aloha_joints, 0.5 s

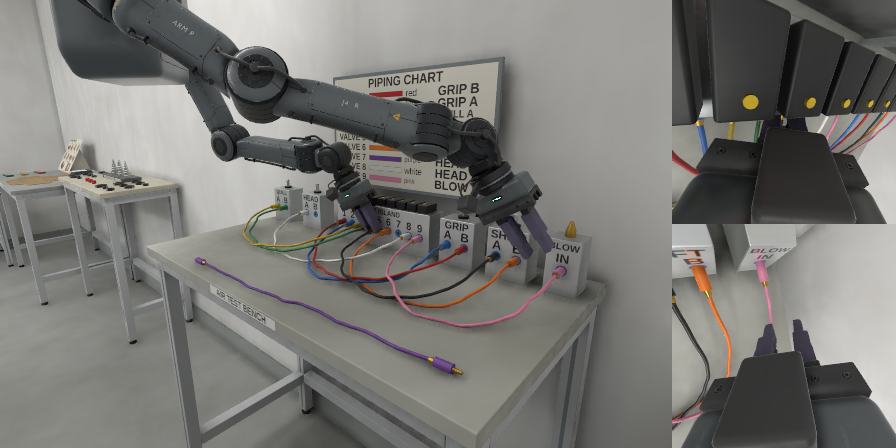R joints 48 17 -17 33 -10 -47 -27, 753 -424 120, 50 -25 -83, 53 -67 52, 26. L joints 18 -2 -38 75 -2 -62 82, 548 -36 57, 44 -18 -88, 56 -71 42, 14. Torso joints 606. Base. Camera 355 -1030 344, 9 96 -26, 99 -10 -3
[0.307, -0.033, -0.661, 1.301, -0.037, -1.088, 1.440, 0.14, 0.841, 0.300, -0.299, 0.568, -0.177, -0.828, -0.471, 0.28, 0.606, 0.000, 0.000, 0.000]

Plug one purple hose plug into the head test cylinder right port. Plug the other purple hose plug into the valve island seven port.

[0.292, -0.022, -0.668, 1.351, -0.026, -1.121, 1.444, 0.30, 0.817, 0.307, -0.277, 0.606, -0.176, -0.856, -0.447, 0.28, 0.606, 0.000, 0.000, 0.000]
